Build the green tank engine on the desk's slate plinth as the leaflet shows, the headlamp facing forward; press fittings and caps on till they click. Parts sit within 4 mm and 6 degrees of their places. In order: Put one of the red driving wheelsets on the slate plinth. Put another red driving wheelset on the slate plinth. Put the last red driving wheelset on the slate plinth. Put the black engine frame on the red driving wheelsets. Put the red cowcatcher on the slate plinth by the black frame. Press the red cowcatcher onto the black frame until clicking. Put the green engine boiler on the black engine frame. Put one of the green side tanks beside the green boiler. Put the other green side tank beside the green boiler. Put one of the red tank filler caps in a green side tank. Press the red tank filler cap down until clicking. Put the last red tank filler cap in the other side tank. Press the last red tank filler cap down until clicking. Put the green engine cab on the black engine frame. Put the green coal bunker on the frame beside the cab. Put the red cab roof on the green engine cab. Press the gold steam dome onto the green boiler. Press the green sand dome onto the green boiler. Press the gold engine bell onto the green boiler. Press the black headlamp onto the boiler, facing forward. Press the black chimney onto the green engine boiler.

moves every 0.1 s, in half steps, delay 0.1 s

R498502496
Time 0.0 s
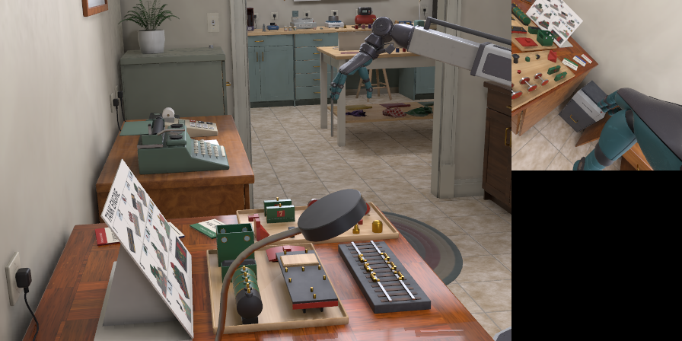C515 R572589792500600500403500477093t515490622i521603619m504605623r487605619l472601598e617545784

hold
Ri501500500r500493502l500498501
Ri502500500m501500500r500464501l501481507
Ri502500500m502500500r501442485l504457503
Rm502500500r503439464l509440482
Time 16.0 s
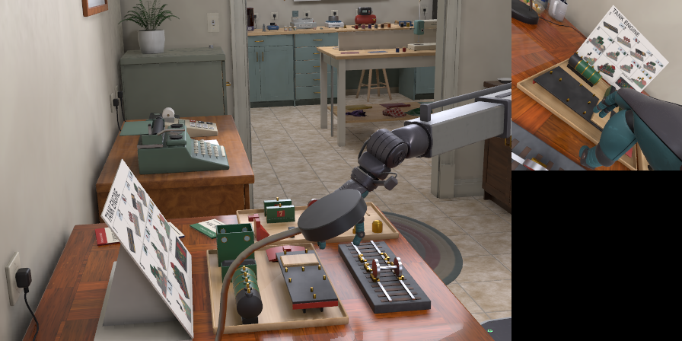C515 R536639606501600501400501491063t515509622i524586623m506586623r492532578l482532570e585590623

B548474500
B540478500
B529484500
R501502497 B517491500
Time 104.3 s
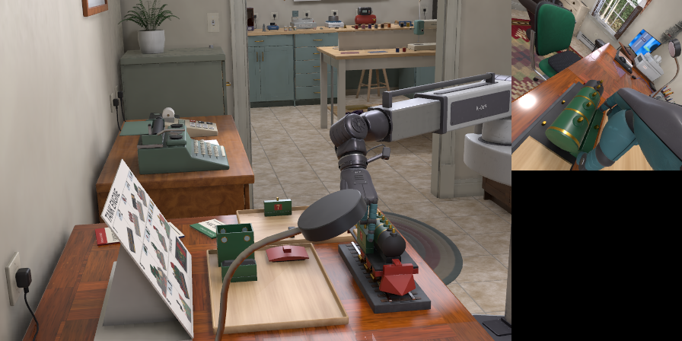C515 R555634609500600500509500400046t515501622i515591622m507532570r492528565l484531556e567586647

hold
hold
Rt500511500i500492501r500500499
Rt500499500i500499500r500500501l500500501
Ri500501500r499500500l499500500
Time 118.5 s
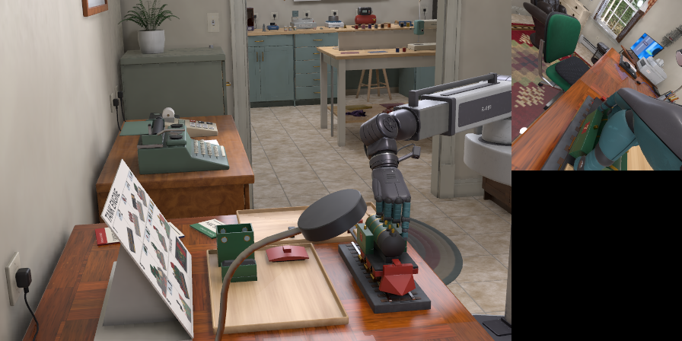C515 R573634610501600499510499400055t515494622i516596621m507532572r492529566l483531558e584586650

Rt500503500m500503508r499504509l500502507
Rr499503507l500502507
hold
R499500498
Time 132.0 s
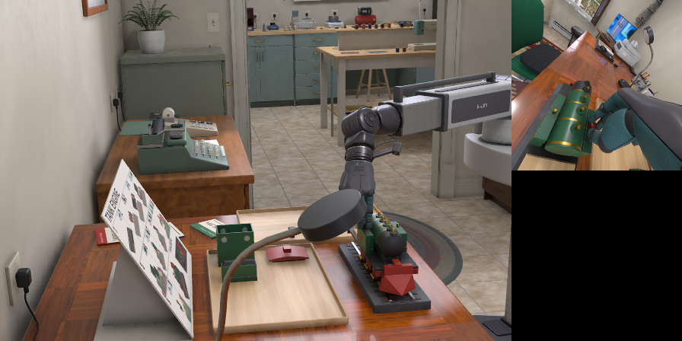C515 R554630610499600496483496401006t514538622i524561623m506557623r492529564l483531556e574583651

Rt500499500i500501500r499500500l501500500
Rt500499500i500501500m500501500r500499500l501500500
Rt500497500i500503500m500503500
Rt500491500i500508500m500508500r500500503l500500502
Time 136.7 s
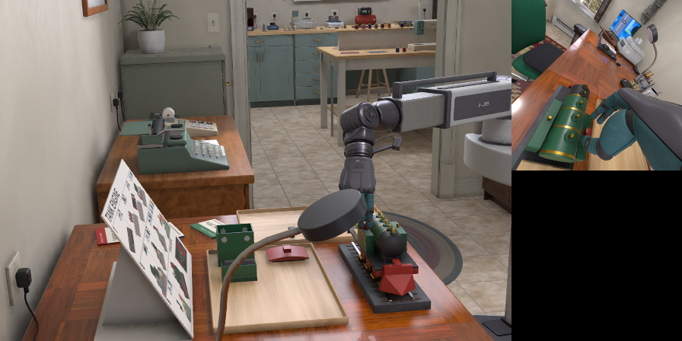C515 R554628609501600501484501401031t517524623i524570623m506570623r491531578l481533570e573580647

R499516503
hold
hold
hold
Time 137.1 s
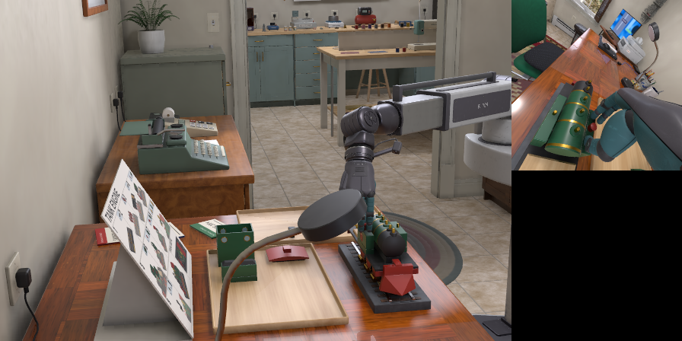C515 R555630610501600501484501401031t515525622i524570623m506570623r491531578l481533570e574582648

Rt500503500i500496500m500495500
Rt500505500i500495500m500494500
Rt500505500i500495500m500494500
Rt500505500i500495500m500494500
Rt500504500i500495499m500494499
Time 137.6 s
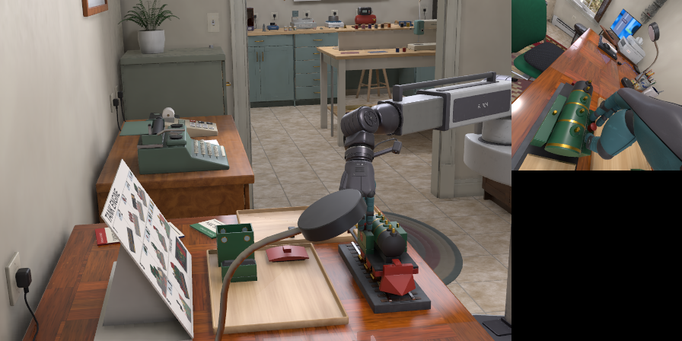C515 R555630610501600501484501401021t515529622i524566623m506565623r491531578l481533570e574582648

Rt500504500i500495499m500494499
Rt500504500i500496499
Rt500505500i500499500
Rt500504500
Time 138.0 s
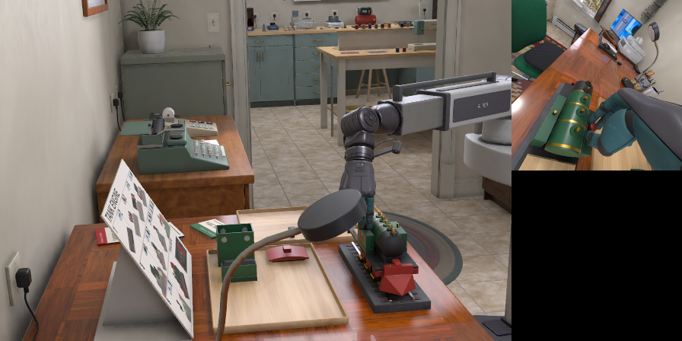C515 R555630610501600501484501401010t515534622i524560622m506558623r491531578l481533570e574582648

Rt499500500
Rt500499500i500499500m501500500
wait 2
Rt500504499i500501500m500499500
Rt501509497i499499500m499497499r500499497l501499498
Rt501508498r500499496l501499496
Ri500497500r500499496l502499496
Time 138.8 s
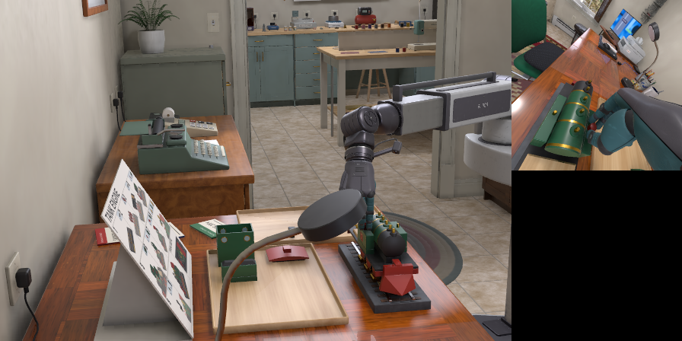C515 R555630610501600501484501401008t515536622i524560622m507558623r492531578l482532570e574582648

Rt500507498i500496499m500496498r500499496l502499496
Rt500508497m500495498r500499496l502500496
Rr500499496l501499496
Rt501509497i499495499r500499496l501499496
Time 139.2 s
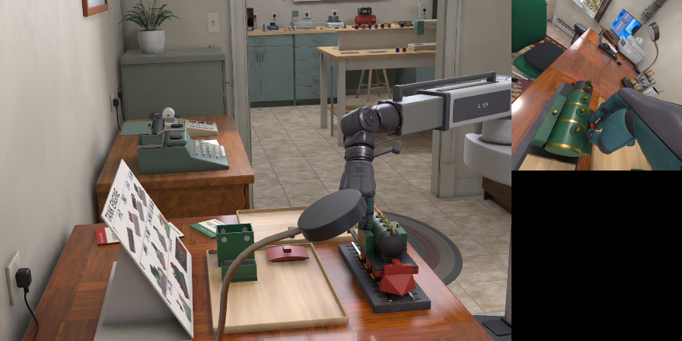C515 R555630610501600501484501401006t515537622i524560622m506557622r492530573l483531564e574582648

Rr500499496l500499496
R498502496498502501500r500499496
R498500496r500499496l500500498
R498498496r500500496l501501498
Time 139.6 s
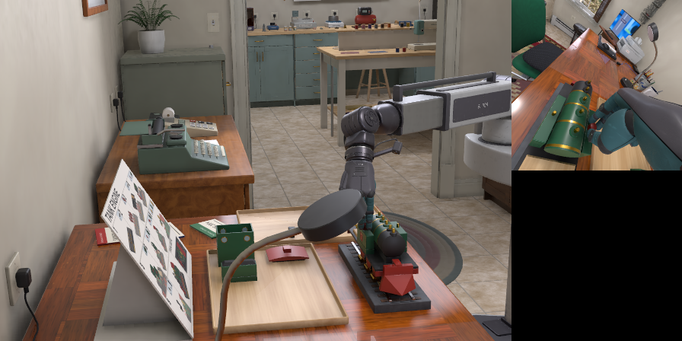C515 R555630610500600500483500401006t515537622i524559622m506557622r492528568l483530559e574582649

R499498498
hold
Rt500509497r500500497
hold
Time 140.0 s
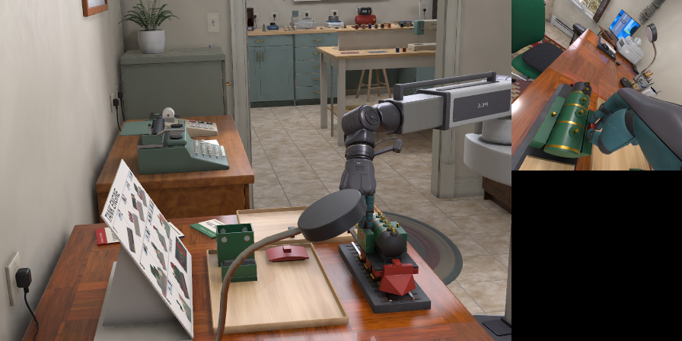C515 R555629610500600500483500401006t515537622i524559622m506557622r492528566l484531557e574582649

hold
R498506496
R498510496
R499510498
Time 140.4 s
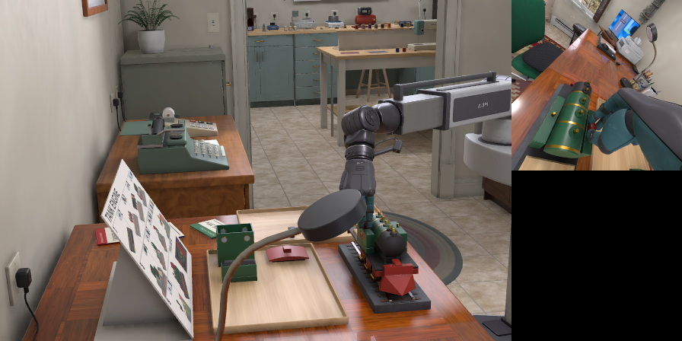C515 R555630609500600500483500401006t515537622i524559622m506557622r492528565l484531556e574582649

R499508498
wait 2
Rt501507498i499497500m500497499
Rt500502500i500499500m500499500r500500499
Rt500499500i500501500m500501500r500500501l500500501
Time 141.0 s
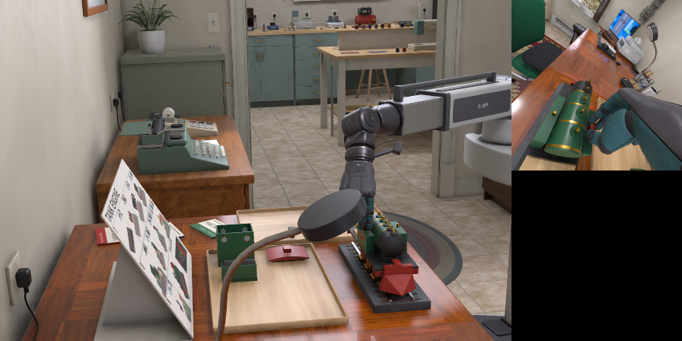C515 R555630610500600500483500401006t514537622i523559622m506557623r492528565l484531556e574583649

Rr499500500l499500500
Ri500501500m500501499r500500499l500500499
Rt500499500i500501501m500502500r500500499l501500500
Rt500497499i500503500m500504500l501500500
Rt500493499i500507500m500508500r500500503l500500502
Rt501490499i500509500m500510500l499500509
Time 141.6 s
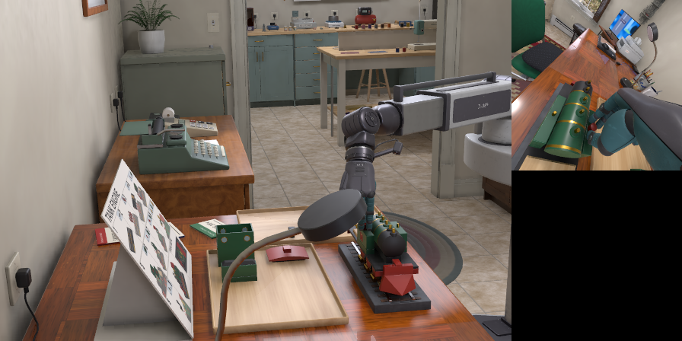C515 R555630610500600500483500401011t514534622i524561623m506560622r492528565l484531556e574583649

Rt501492500i500507500r499502507l499500507
Rt500496501r499501506l499501509
Rl500501505
Rr500501503l500501504
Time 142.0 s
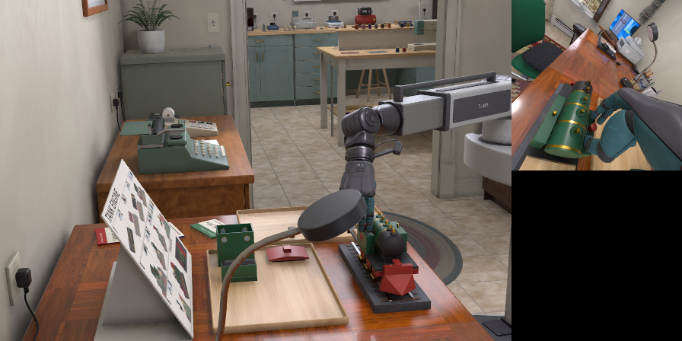C515 R555630610500600500483500401030t515525622i524570623m506569622r492529573l482531565e574583649

Rr500501503
Rr500501503l500501502
Rr500501503l500501502
R499502498l500501502
R499492498l500500503
R498476496
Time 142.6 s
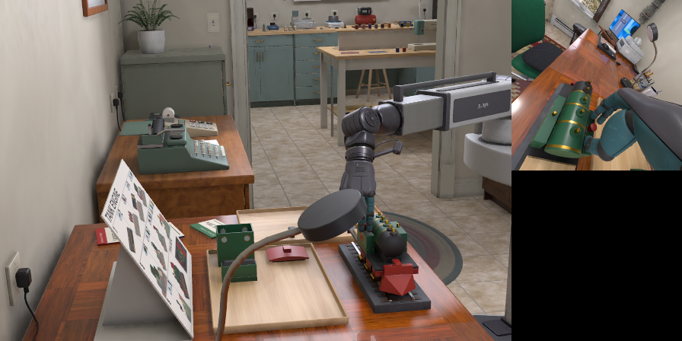C515 R555630610500600500483500401030t515525622i524570623m506569622r492531578l482533569e574583649

R498462496l500500501
R497454499
R497460499
R498470496
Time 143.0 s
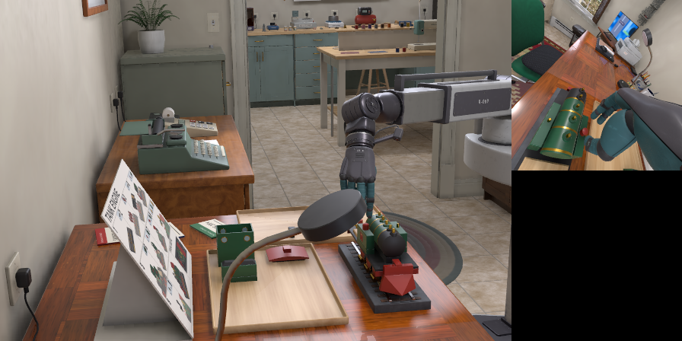C515 R555621610500600500483500401030t515525622i524570623m506569622r492531578l482532570e574576649

R498486496
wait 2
R499504498
R500504500t500502499i500498500
R502506517500494500500t501504499i500499500r500500499
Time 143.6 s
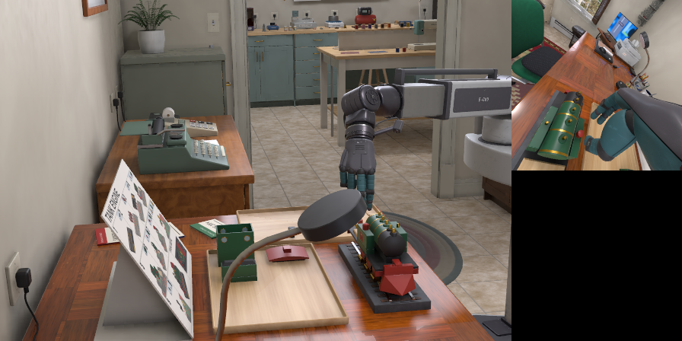C515 R555618610500600500483500401030t515525622i524570623m506569622r492531578l482532570e574572648

R502512539500486500500t501509498i500497500m500497500r500499497l501500499
R504518567500476500500t500501500i500499500m500498500r500500499l501500500
R508524588502470499500t500503500i500497500
R510532596502466499500t500496501i500501500r500500501l500500501
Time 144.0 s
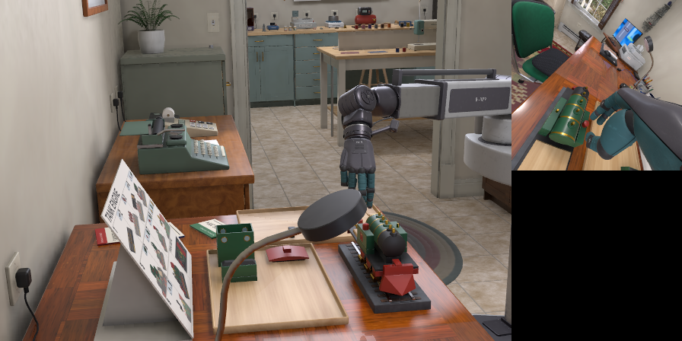C515 R555619618500600500493500400022t515531621i524568623m506568622r492531577l482532569e573573656

R510540596502466499500i500501500l500500501
R510544596502466499500i500501500
R510546596502466499500
R508546597502466499500
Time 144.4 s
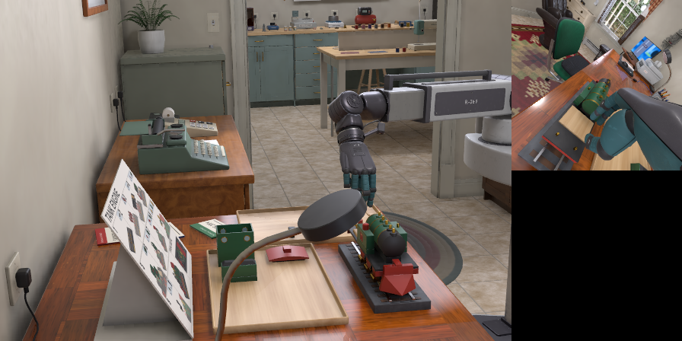C515 R558626639499600500518500402025t515528622i524568623m506567622r492531578l482532570e571579673

R508546597502468499500
R510546596502468499500
R510548596502466499500
R508548597504466498500
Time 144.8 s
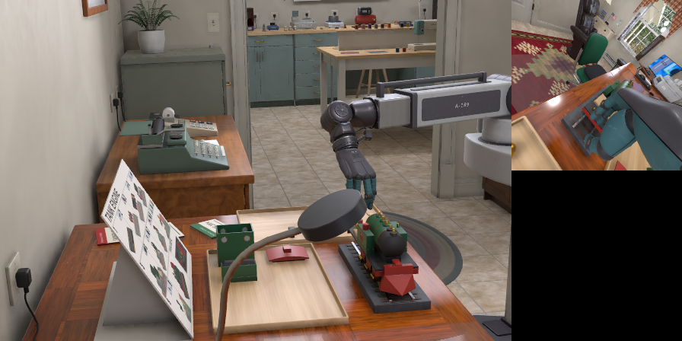C515 R561635660499600499541499409025t515527622i524568623m506567622r492531578l482532570e568586689

R508548597504466498500
R510546596504466498500
R509546594502468499500
R506544584502470499500
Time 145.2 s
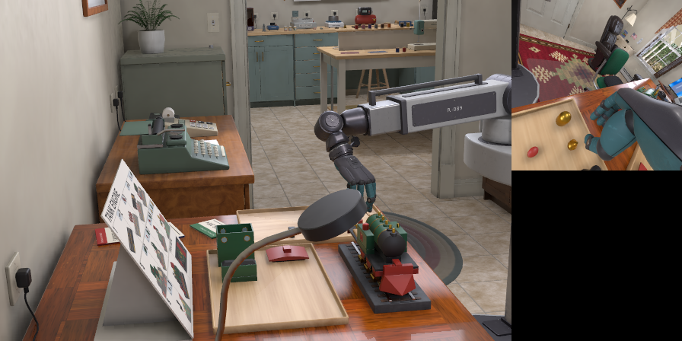C515 R563644678500600499560499420025t515527622i524568623m506567622r492531578l482532570e566594702

R506540571504474500500
R504534552504482500500
R501528533502488499500
R499518516
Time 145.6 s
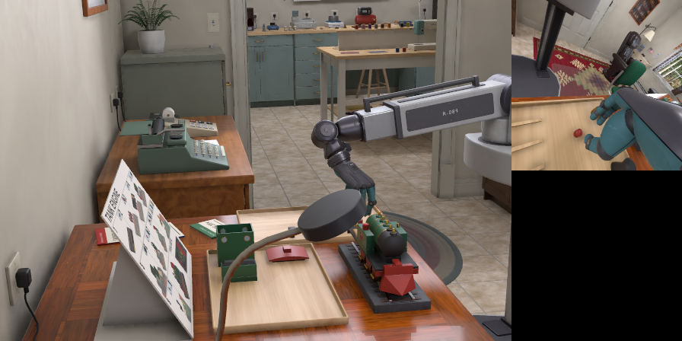C515 R565652695500600499574499433025t515527622i524568623m506567622r492531578l482532570e565600712

hold
hold
hold
R497510499504498500500
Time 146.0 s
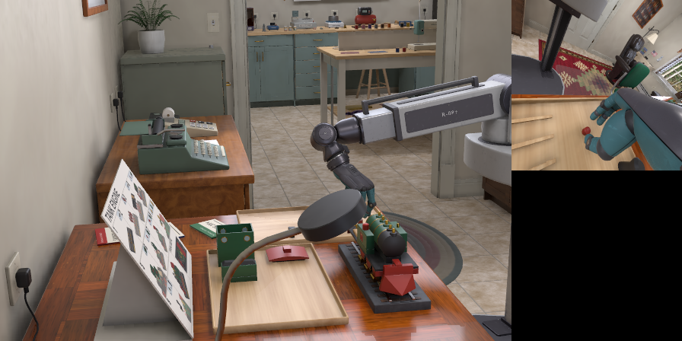C515 R565654699500600499577499436025t515527622i524568623m506567622r492531578l482532570e564602713

R498520501
R497524499
R499522498
R499518498
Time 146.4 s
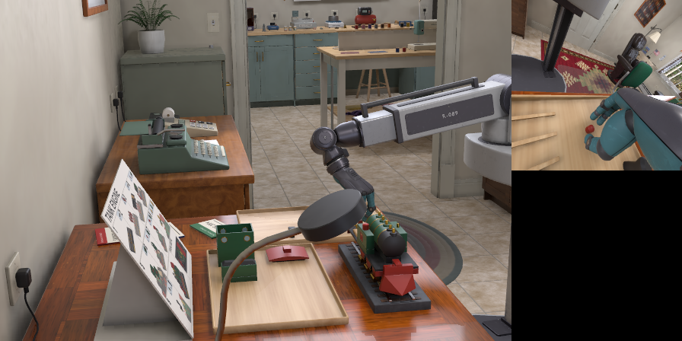C515 R565658699500600501577500437025t515527622i524568623m506567622r492531578l482532570e564604712

R499514498
R497510499
hold
hold
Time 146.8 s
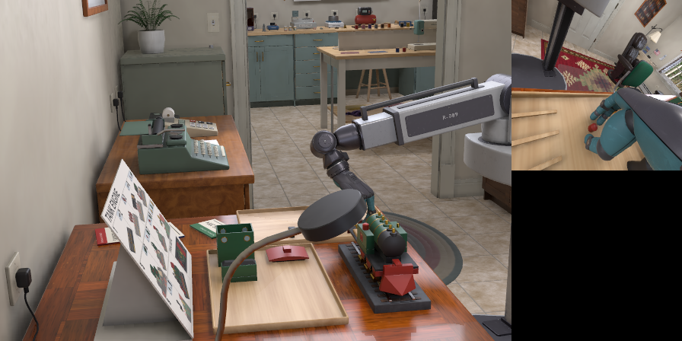C515 R565660699500600501577500437025t515527622i524568623m506567622r492531578l482532570e564606712

hold
Rt500504500i500496500m500498500
Rt500505500i500495500m500496501
Rt500505500i500494500
Rt500505500i500494499m500496500
Rt499504500i500495499m500494500
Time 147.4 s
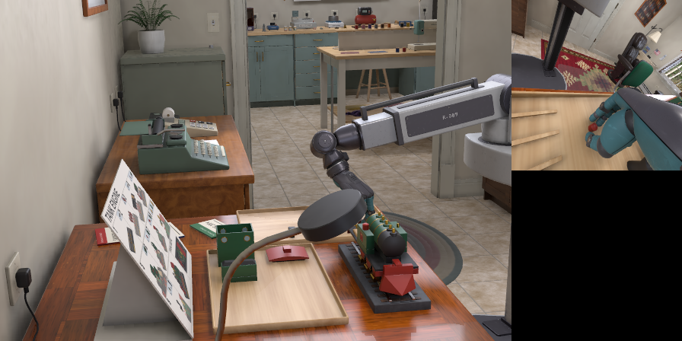C515 R565660699500600501577500437019t515531622i524564623m506565623r492531578l482532570e564606713

Rt499504500i500496499m500494500
Rt500504500
Rt500499500i500499500m500499500
Ri500501500
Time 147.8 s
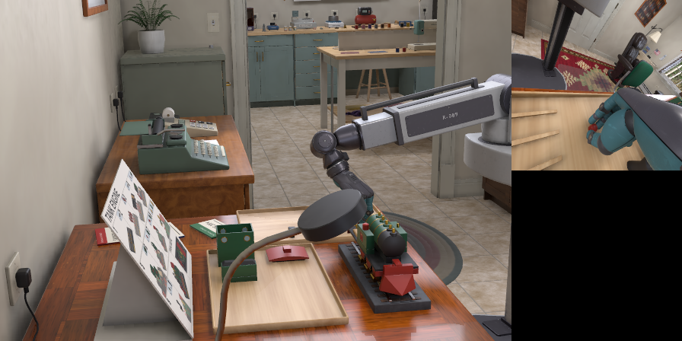C515 R565660699500600501577500437008t515535622i524558622m506559624r492531578l482532570e564606713

hold
Rt500503499m500498499
Rt501508497i499498499m500495498r500500498l501500499
Rt501509497i499497499r500499496l501499496
Rt500506498l502499496
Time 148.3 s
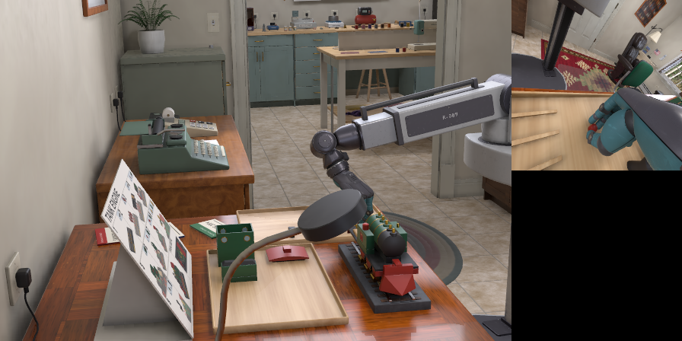C515 R565660699500600501577500437008t515535622i524559622m506558623r492531578l482532570e564606713

R499496498t500507498m500495498r500499496l502499496
R499482498t500508498i500496500m500494498r500499496l501499496
R499472498t500509497r500499496l501499496
R498472496r500499496l501499496
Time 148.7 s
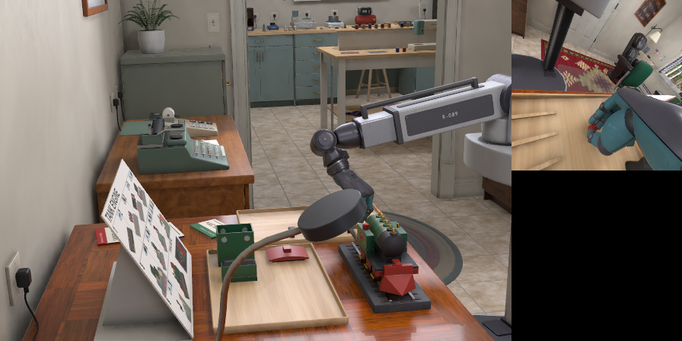C515 R565657699500600501577500437007t515536622i523558622m507558623r492530574l483531565e564604713

R498480496m499494497r500499496l501500497
R499492498r500499496l501500497
Rt500508497r500499496
Rr500499496l500500498
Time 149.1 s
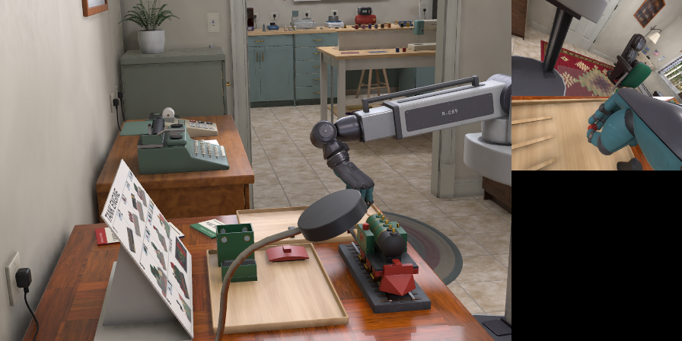C515 R565653699500600501577500437006t515536622i524557622m506557623r492529569l484530560e564600712

hold
R498500487500504500500
R501492470500510500500t500509497m500495498r500500497l500501499
R504482449499520498500
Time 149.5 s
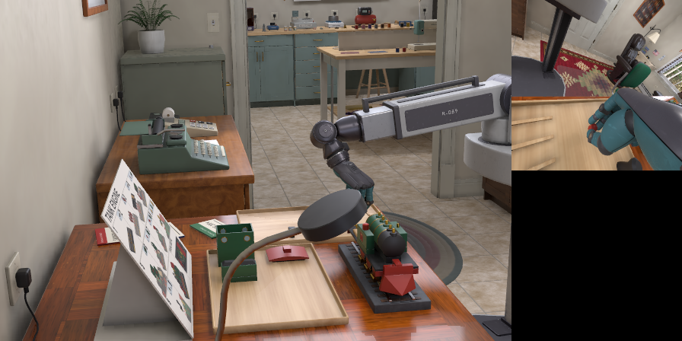C515 R565652698500600501577500436006t515536622i524557622m506557623r492528567l483530558e564600712

R505474430499530498500
R505470417499536498500
R507466411496538497500t500511496i499496499m500494497r500501498
R506466410496538497500t500512496m500493497
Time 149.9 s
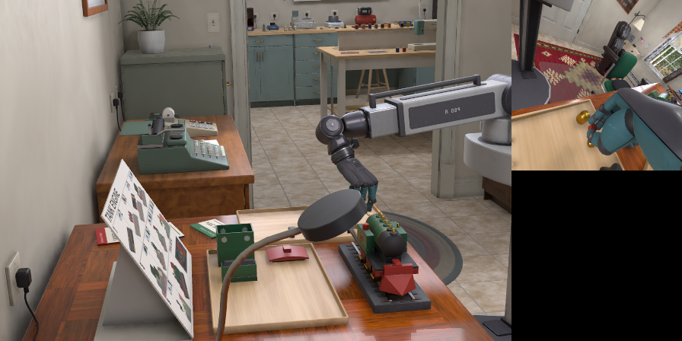C515 R566647685501600501563500422006t515536622i524557622m506557623r492528565l483531556e568595705

R507466407496538497500
R507464403497532499500t500513495i499496499
R508462400496520500500t500512496
R510462399496510500500t500511496
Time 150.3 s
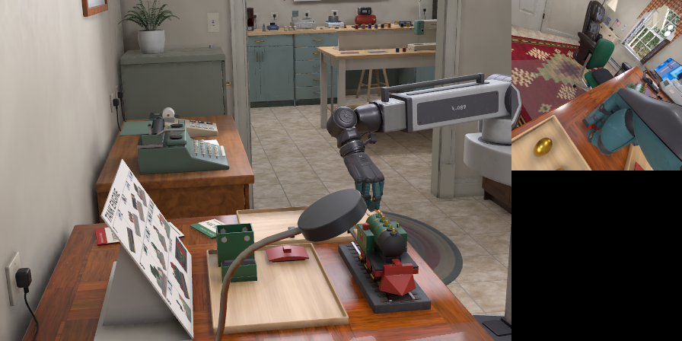C515 R568638665503600499540498408006t515537622i524557622m507557623r493528564l483531556e574589693

R507460398i499497499
R506460396t500510496m499494497
R508460395
R510466394
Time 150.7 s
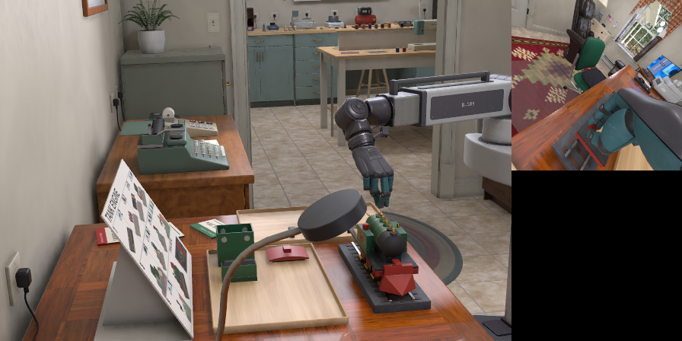C515 R570629644503600498536497407006t515536622i524557622m506557623r493528564l483531556e576582677

R509472393t500511496i499495499m500493497
R507486398t500512496
R506500410
R504512428t500512495
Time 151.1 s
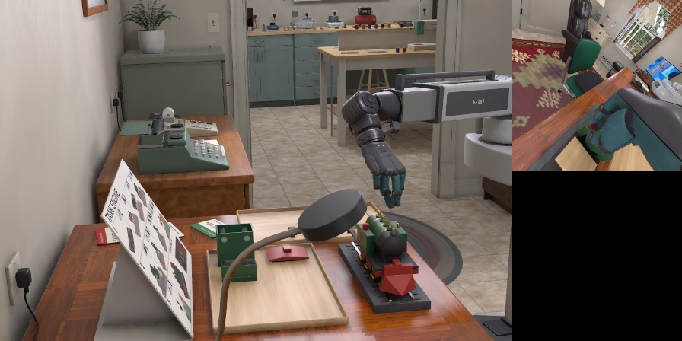C515 R572623625503600498536497407006t515537622i523557622m506557623r493528564l483531556e576577658

R503522452
R501524475
R497514490500502500500t500509496i500497499m500494497
R498506496t500508498i500498500m500495498
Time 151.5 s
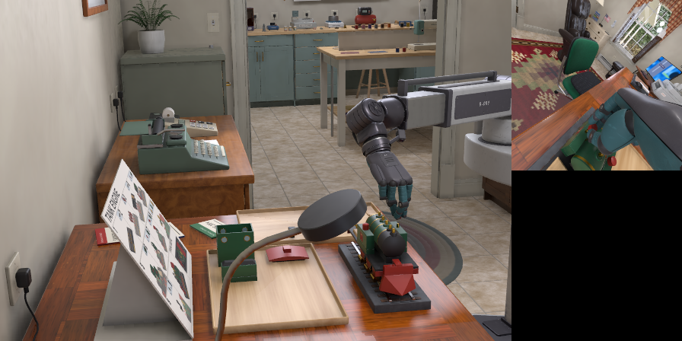C515 R573625612503600498536497407005t515537622i523557622m506558623r493528564l483531556e576579648

hold
hold
R497506499
R497510499500498500500t500507497i499499500m499496498l501500501
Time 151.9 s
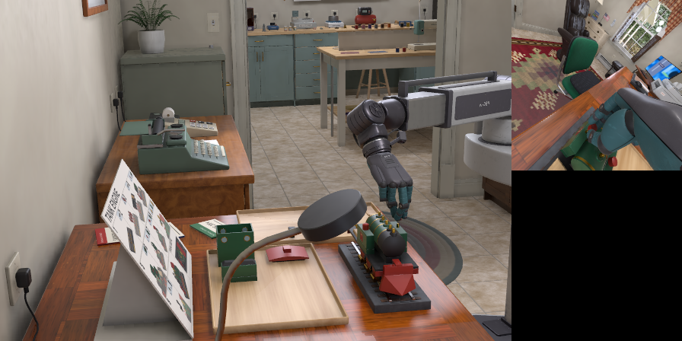C515 R573626611503600498535497406006t515536622i524557622m507558623r493528564l483531556e577580648

R499512498t500506498r499501500l501500502
R498512496t500505498m500497499r499501501l501500503
R498512496t500507497m500495498r499501501l500500504
R499512498t500508497i500497499m500494498r500500499l500500502
